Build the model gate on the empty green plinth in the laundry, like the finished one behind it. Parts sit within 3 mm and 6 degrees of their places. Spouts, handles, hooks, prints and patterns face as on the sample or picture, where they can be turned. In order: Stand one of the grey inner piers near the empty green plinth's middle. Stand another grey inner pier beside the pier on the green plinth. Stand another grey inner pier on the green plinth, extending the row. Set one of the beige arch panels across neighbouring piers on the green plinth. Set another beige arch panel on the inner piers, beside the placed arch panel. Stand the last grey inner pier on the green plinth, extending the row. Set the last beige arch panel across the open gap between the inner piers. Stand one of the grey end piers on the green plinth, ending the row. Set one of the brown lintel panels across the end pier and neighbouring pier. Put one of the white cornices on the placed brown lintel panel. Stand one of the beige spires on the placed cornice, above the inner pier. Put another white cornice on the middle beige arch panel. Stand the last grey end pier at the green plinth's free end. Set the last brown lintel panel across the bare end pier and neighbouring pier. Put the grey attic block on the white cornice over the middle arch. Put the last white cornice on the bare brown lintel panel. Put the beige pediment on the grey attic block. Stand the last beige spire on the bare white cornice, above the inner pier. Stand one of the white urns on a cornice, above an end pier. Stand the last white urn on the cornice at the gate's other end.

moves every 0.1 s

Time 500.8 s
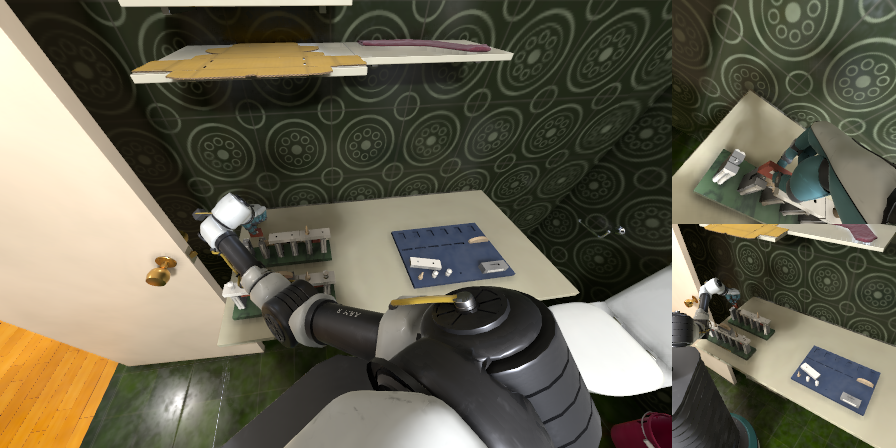C546 R424644386500600503492497600000t515538624i516556625m507545563r490543556l478542551e477606297 E462546

R477516505
R491516501
R499510499
hold
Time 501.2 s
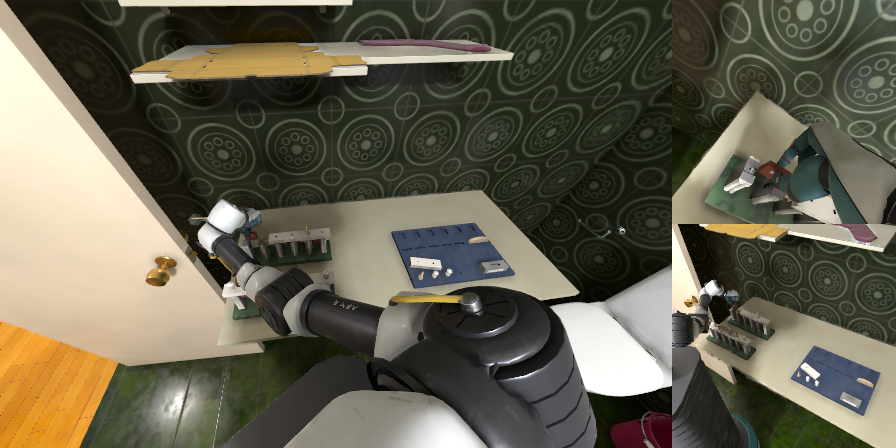C546 R420650387500600504492496600000t515538624i516555625m507545563r490543556l478542551e474601300 E462546

R501499498
hold
hold
R500504499
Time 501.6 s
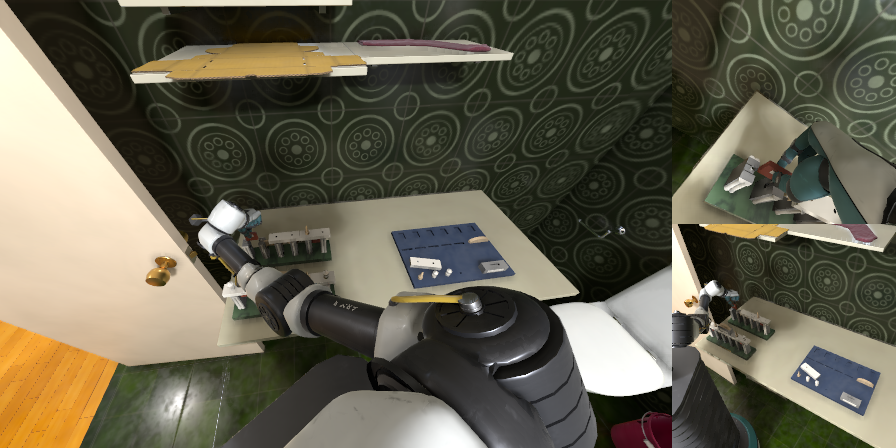C546 R420650387500600504492496600000t515538624i516555625m507545563r490543556l478542551e475602300 E462546

R501508499
R501508499
R500504498
R500501498
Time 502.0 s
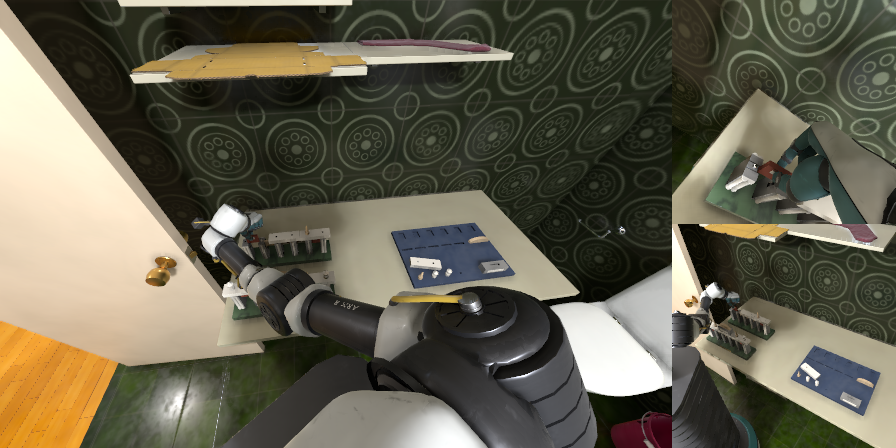C546 R420654387500600504492496600000t515538624i516555625m507545563r490543556l478542551e475602300 E462546

hold
hold
hold
R500502499
R500506499
